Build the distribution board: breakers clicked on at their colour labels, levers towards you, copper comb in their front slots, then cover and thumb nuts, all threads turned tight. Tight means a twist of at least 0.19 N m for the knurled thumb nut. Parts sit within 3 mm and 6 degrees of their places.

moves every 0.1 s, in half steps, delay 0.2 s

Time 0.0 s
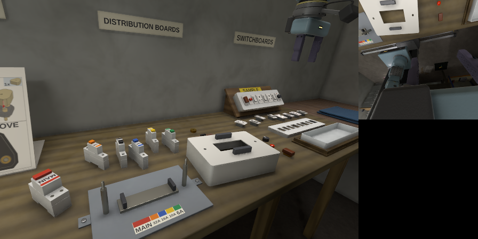C521 R579502377500600500587500549072e562464299

hold
R497502500500498500500
R492506501500494500500
R476516502500486500500
R459528502500478500500
R442542505500466500500
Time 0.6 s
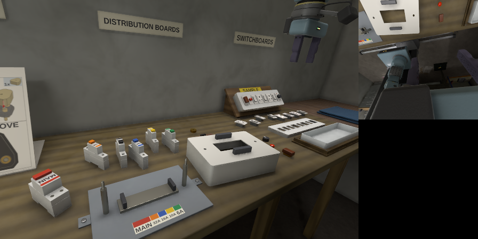C521 R578503378500600500586500552072e562464299

R428552507500456500500
R418558508500450500500
R413562509500448500500
R414562510499448502500
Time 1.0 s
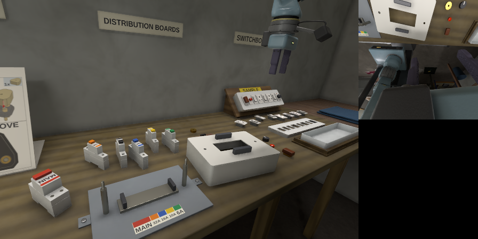C521 R564513379500600500568500573072e560464298

R415564513499448502500
R415564513502446501500
R413564514502446501500
R413564514500448500500
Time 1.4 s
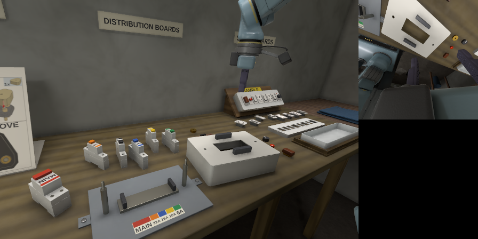C521 R546527382500600499534501594072e557465302

R415564515500448500500
R415564515500446500500
R416562518499448502500
R416562521500448503500
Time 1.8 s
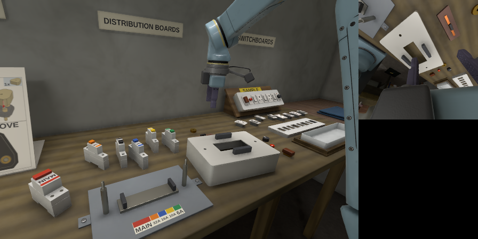C521 R527541385500600499494501600072e552468310

R422560520502450501500
R431554517502456501500
R440546516500464500500
R459530510500474500500
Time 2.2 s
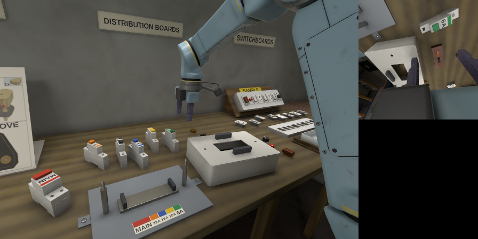C521 R509554390500600499456501590072e546474321

R475516507502484501500
R492506504
hold
R497502500500500500500
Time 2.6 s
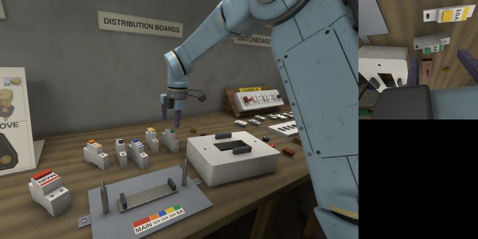C521 R501560392500600499441501581072e541479328

R500500500
R500500500
hold
hold
R500506500
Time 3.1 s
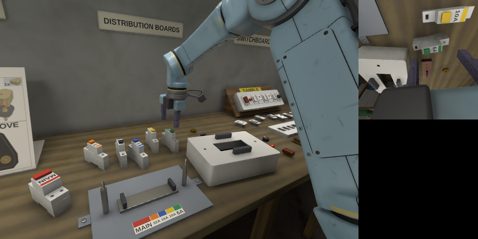C521 R501560392500600499441501581072e541479328

R499512502
R498526503
R498536506
R498540506
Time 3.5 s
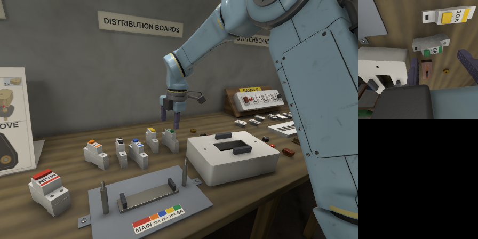C521 R501562392500600499442501581072e541480329

R497538505
R498530503
R499518502
R500508500501502498500
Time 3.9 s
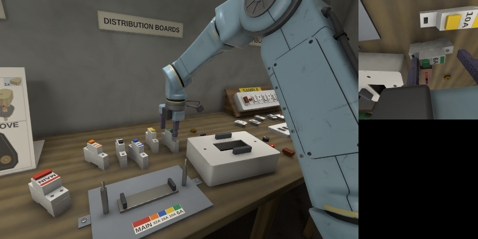C521 R500570393500600499441501581072e540482332

hold
R500500500500500500500
R500500500500498500460
R500500500500500500460
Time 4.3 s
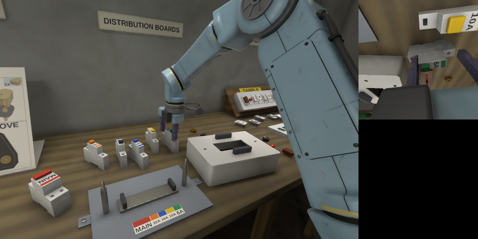C521 R500572394501600500442501582072e539483333

R500500500500500500460
R500500500500500500460
R500500500500500500460
R500500500500500500490
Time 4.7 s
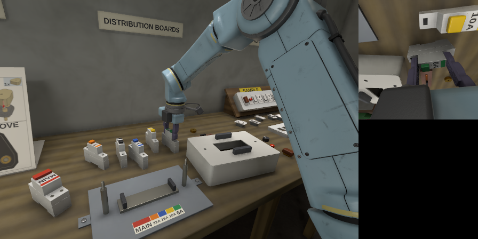C521 R500572394501600500442501581045e539483333

R500500500500500500490
R500500500500500500490
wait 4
R500488500
R500472500
R499446494
